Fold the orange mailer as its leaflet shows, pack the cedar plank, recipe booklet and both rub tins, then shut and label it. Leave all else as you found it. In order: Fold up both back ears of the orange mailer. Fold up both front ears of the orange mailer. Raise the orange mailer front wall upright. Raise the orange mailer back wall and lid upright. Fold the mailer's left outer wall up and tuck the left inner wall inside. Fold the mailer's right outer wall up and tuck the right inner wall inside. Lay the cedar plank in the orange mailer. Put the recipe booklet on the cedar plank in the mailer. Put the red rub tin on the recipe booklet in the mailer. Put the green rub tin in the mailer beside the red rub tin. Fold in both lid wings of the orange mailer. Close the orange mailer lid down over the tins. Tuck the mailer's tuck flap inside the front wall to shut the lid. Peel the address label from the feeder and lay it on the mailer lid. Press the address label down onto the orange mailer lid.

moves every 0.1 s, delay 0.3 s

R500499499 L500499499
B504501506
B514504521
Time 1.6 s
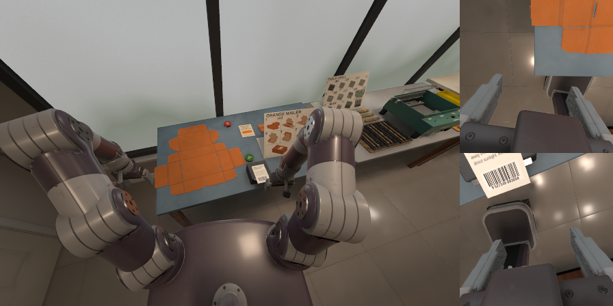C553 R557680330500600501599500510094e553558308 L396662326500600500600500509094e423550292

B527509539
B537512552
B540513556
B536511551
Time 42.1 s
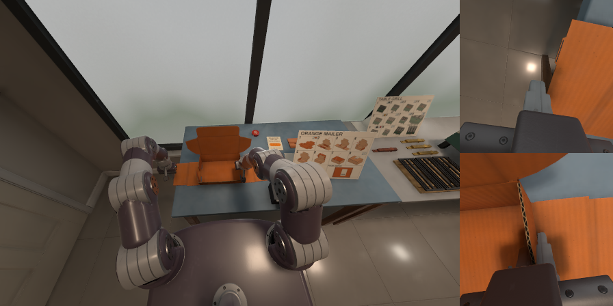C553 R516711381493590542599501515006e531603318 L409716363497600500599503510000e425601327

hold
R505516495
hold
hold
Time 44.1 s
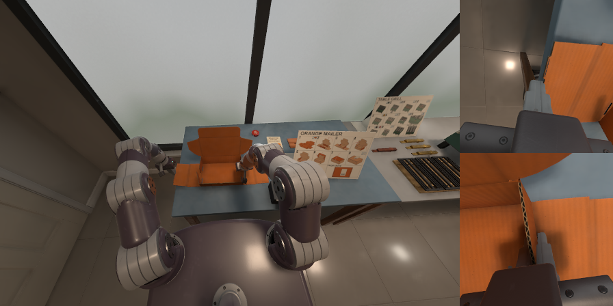C553 R517712379494592539599500515006e531601321 L413709368524597502597476506000e419601326

L527485502
L525490501
L522502501500499500500
L518514502500499501500
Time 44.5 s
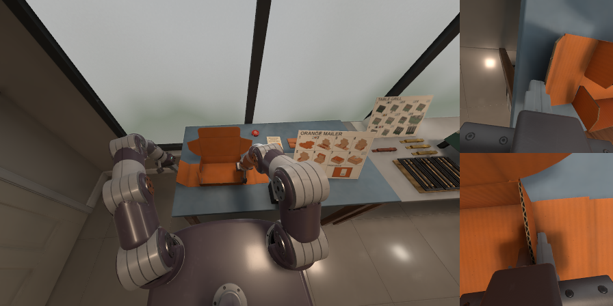C553 R517712379494592539599500515006e531601321 L422701369537593502593463505000e420596325

L512524501500500503500
L507528501499500504500
L503528500499500504500
L501524500500500504500
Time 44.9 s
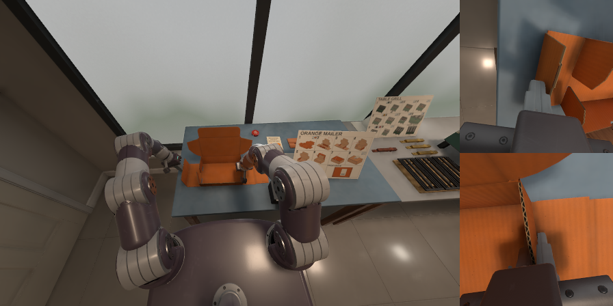C553 R517712379494592539599500515006e531601321 L428705369535594502594465506000e424597327

L502514500500500503500
L502501501
L502491501
L503486500
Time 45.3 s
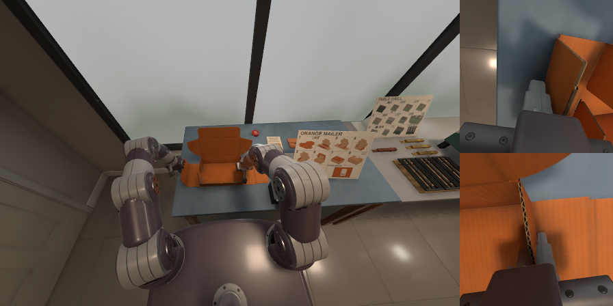C553 R517712379494592539599500515006e531601321 L429714369530595501595470505000e426603328

L506482500502499503500
L509479501504498506500
L512477501506498513500
L515477501508498518500
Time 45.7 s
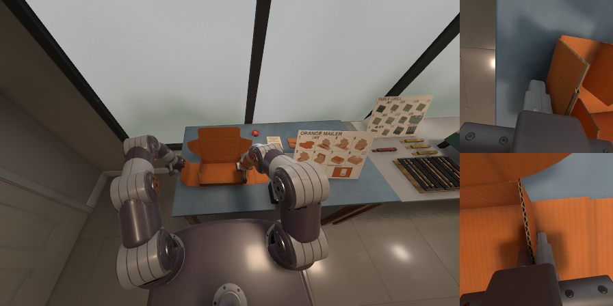C553 R517712379493592539599501515006e531601321 L430708369528596503596472506000e427598328

L518478501511498519500
L521480501513498517500
L525484502514499510500
L527487503514501502500
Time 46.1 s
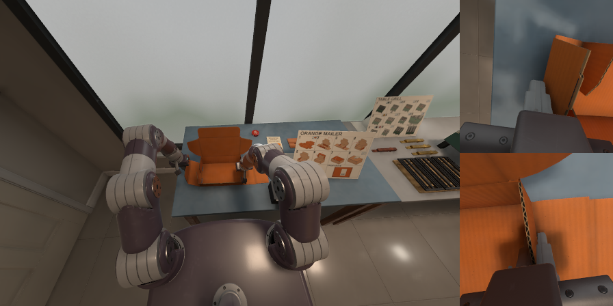C553 R517712379494592539599500516006e531601321 L435699369506599515600493507000e439582325

L527492502514501499500
L526497502513499498534
L520501503510499497500
L510505505506498497540
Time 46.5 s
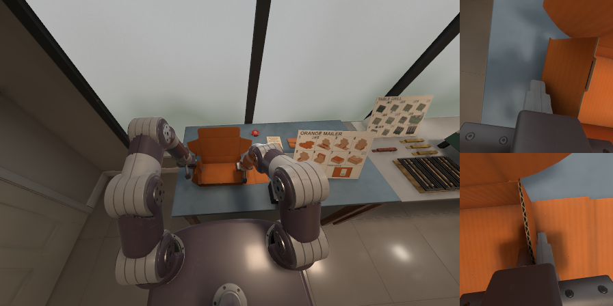C553 R517712379493592539599501516006e531601322 L444692370498593536600500506000e448575322

L503504507503497498540
L503504507502496497540
L504509506501496496517
L506513504501496495494
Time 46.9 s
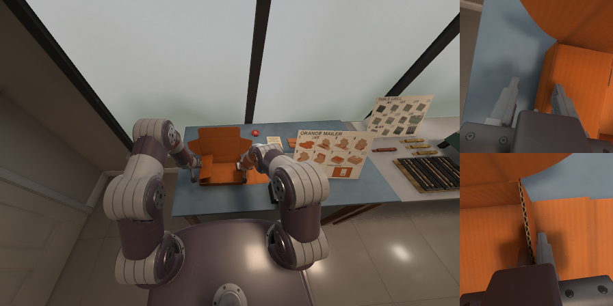C553 R517712379494592539599500515006e531601321 L449692371499589546599496509074e451575321

L513510505
L519505505499498499476
L519504505499500500500
L512503503500501500490
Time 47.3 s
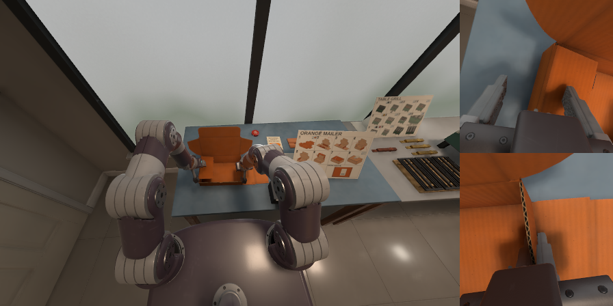C553 R517712379494592539599500515006e531602321 L452694372503588548598489514081e451578322

L507502502500502499500
L502503502498504497500
L500506502498505497500
L499508502498505498500
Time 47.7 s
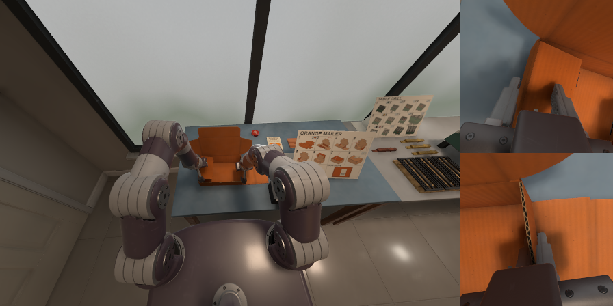C553 R517712379494592539599500514006e531601321 L458694373504588548598488513047e455578322

L499510501498504500500
L499510500499503502500
L499508500499502502500
hold
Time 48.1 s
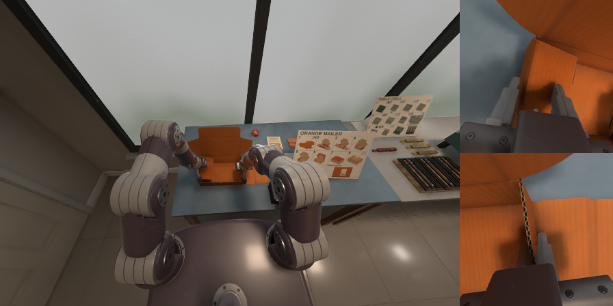C553 R517712379494592539599500515006e531602321 L458696373511589545599485506047e452579324

L500506500
hold
hold
L502511501499500505500e508508504
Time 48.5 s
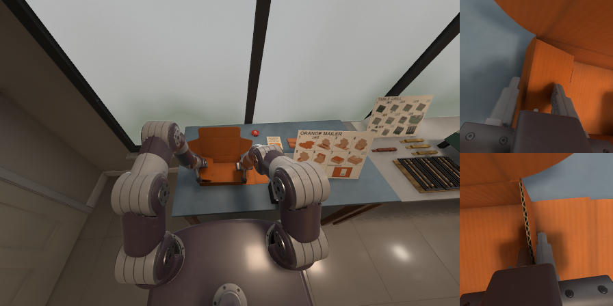C553 R517712379494592539599500515006e531602321 L458697373510589545599486505047e452580324

L503516501499501509497e513512505
L501522501498501510500
L497528501497500509496
L497535501497499508500
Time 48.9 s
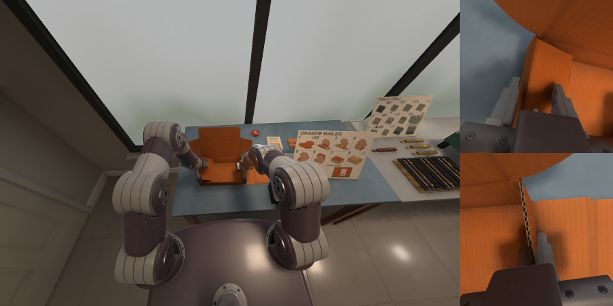C553 R517712380494592539599500515006e531602322 L458698374506589546599491505044e454581325

L496542501497499508500
R499503504499500500500 L499503505499500499500
R499503505
hold
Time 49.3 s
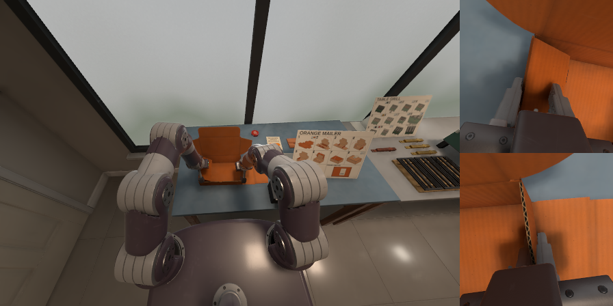C552 R516712382494592539599500514006e530603325 L457699376498589546600500505039e457583328

hold
hold
R501504496 L500504497500500501507
R500506497 L499507499499500499500
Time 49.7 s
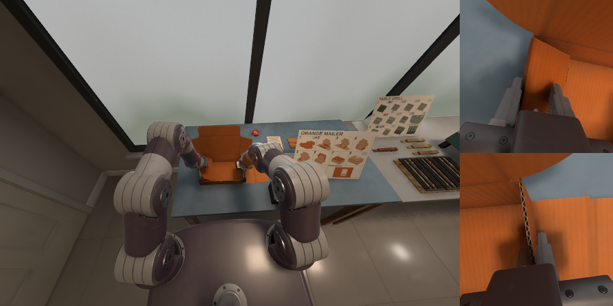C553 R517711379494592538599500514006e530601320 L458698374501589545600496505041e456581323

R500509498 L499509499499500498500
L498509500499500499500
L498511500
L498512500
